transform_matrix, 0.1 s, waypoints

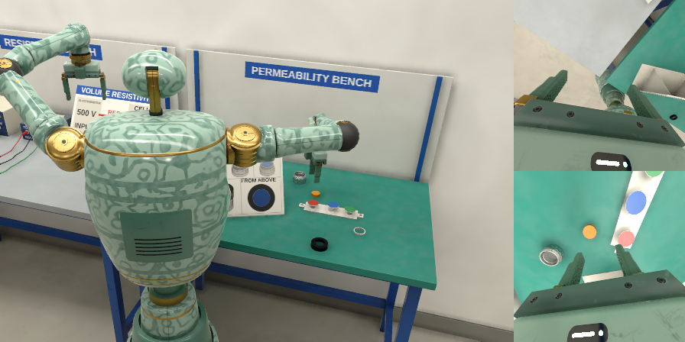R 375 -551 106, -2 1 -100, -100 -4 2, 58. L 479 275 399, 0 0 -100, 0 -100 0, 110. Base. Camera -1149 -109 976, 87 -12 -48, -12 -99 3
right matrix: 0.041 -0.999 -0.018 0.375 -0.999 -0.041 0.008 -0.551 -0.009 0.018 -1.000 0.106; gripper: 0.058
left matrix: 1.000 -0.001 0.003 0.479 -0.001 -1.000 0.000 0.275 0.003 0.000 -1.000 0.399; gripper: 0.110
base: 0.000 0.000 0.000

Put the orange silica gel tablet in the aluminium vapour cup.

right matrix: -0.021 -1.000 -0.005 0.388 -1.000 0.021 -0.005 -0.570 0.006 0.005 -1.000 0.054
left matrix: 1.000 0.001 0.000 0.479 0.001 -1.000 0.000 0.275 0.000 0.000 -1.000 0.398
base: 0.000 0.000 0.001
